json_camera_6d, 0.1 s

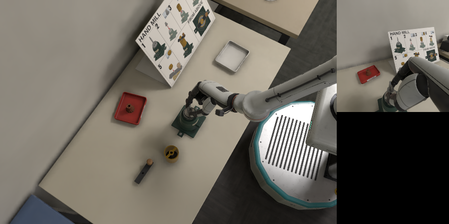R 86 -13 1257, -52 47 71, -34 -88 33, 6, tips 22 46 176, 22 83 178, 9 64 89, -14 61 79, -31 59 72. Camera 2119, -3 -35 -94
{"arm": {"position": [0.086, -0.013, 1.257], "rotation": [-0.785, 0.072, -0.615, -0.341, -0.880, 0.332], "gripper": 0.006, "thumb": [0.022, 0.046, 0.176], "index": [0.022, 0.083, 0.178], "middle": [0.009, 0.064, 0.089], "ring": [-0.014, 0.061, 0.079], "little": [-0.031, 0.059, 0.072]}}

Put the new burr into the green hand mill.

{"arm": {"position": [0.087, -0.007, 1.271], "rotation": [-0.789, 0.070, -0.610, -0.341, -0.877, 0.340], "gripper": 0.000, "thumb": [0.024, 0.058, 0.173], "index": [0.024, 0.070, 0.174], "middle": [0.009, 0.064, 0.088], "ring": [-0.015, 0.061, 0.080], "little": [-0.030, 0.059, 0.073]}}
